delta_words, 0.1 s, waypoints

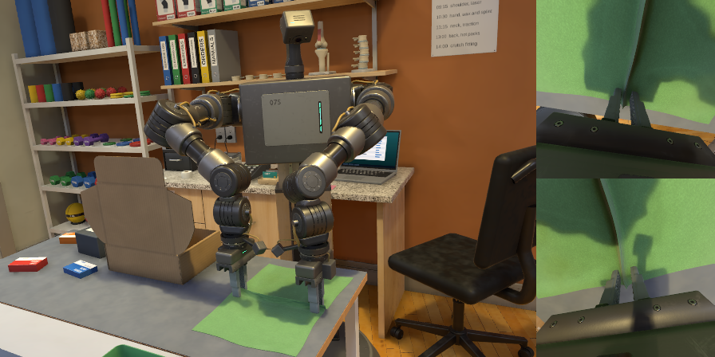R -112 533 1008, 0 100 0, -49 0 -87, 19. L 73 533 910, 0 100 -1, 48 0 88, 17. Base. Camera 546, -2 24 97, 100 7 0

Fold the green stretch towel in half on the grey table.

R left 1 down 4 near 1 tipaway 0 close 5 L down 4 near 1 tipaway 0 close 8 B501500500
